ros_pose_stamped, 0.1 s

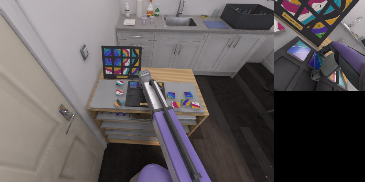R 654 471 41, 0 0 -100, 92 38 0, 65, tips 15 7 122, 24 86 123, 7 87 123, -8 29 71, -18 31 63. Base. Camera 25 207 751, 58 29 -76, 45 -90 0
pose: {position: {x: 0.6541, y: 0.4713, z: 0.0412}, orientation: {x: 0.556, y: 0.831, z: 0.000, w: 0.001}}
gripper: {position: 0.0646}
thumb: {thumb_x: 0.0151, thumb_y: 0.0067, thumb_z: 0.1218}
index: {index_x: 0.0239, index_y: 0.0860, index_z: 0.1229}
middle: {middle_x: 0.0066, middle_y: 0.0867, middle_z: 0.1229}
ring: {ring_x: -0.0082, ring_y: 0.0293, ring_z: 0.0705}
little: {little_x: -0.0177, little_y: 0.0310, little_z: 0.0627}
base: {forward: 0.0000, left: 0.0000, turn_left: 0.000}

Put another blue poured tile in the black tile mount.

pose: {position: {x: 0.6543, y: 0.4709, z: 0.0455}, orientation: {x: 0.556, y: 0.831, z: 0.001, w: 0.001}}
gripper: {position: 0.0668}
thumb: {thumb_x: 0.0150, thumb_y: 0.0064, thumb_z: 0.1218}
index: {index_x: 0.0238, index_y: 0.0862, index_z: 0.1229}
middle: {middle_x: 0.0065, middle_y: 0.0869, middle_z: 0.1229}
ring: {ring_x: -0.0082, ring_y: 0.0313, ring_z: 0.0753}
little: {little_x: -0.0174, little_y: 0.0318, little_z: 0.0692}
base: {forward: 0.0001, left: 0.0000, turn_left: 0.000}
